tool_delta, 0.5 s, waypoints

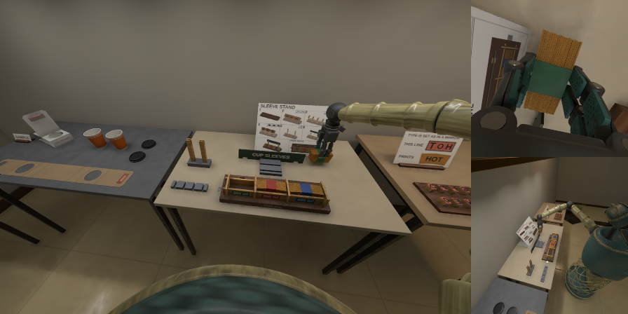R 483 551 681, 8 100 1, -5 1 -100, 48. Base. Camera 1444, 0 66 75, 100 0 0

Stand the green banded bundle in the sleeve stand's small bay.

R498503442500500500496 B500500500
